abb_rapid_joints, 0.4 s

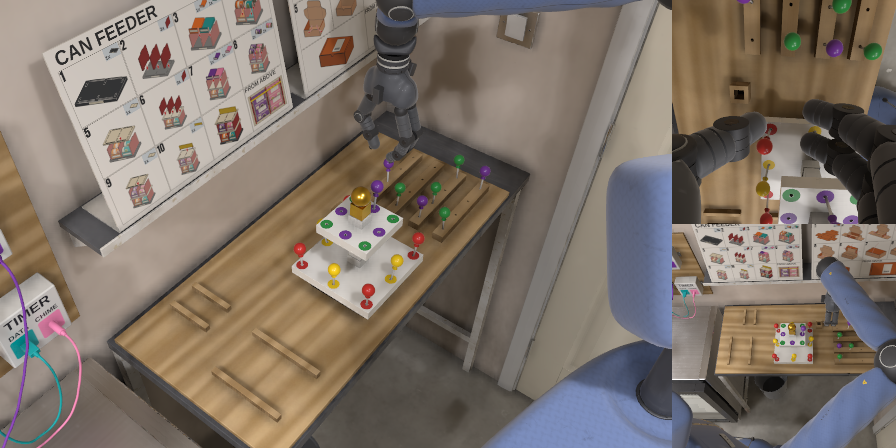R joints 123 22 -122 91 -71 33 -55, 828 -107 236, -4 4 -100, -87 -50 1, 29, tips 0 -26 177, 15 25 178, -15 25 178. Torso joints 679. Base. Camera -127 400 1091, 65 -27 -71, -38 -93 1
MoveAbsJ [123.4,22.2,-121.7,90.8,-70.7,32.9,-54.5], vmax, fine, tool0;
g_MoveTo 28.6;
Set_thumb [0.0,-26.0,176.5];
Set_index [15.2,24.6,177.9];
Set_middle [-15.2,25.4,178.1];
Set_torso [679.4];
Set_base [0.0,0.0,0.0];

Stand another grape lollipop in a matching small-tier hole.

MoveAbsJ [117.5,21.6,-124.6,80.3,-69.7,32.1,-46.8], vmax, fine, tool0;
g_MoveTo 28.7;
Set_thumb [0.0,-26.1,176.5];
Set_index [15.2,24.5,178.0];
Set_middle [-15.2,25.6,178.1];
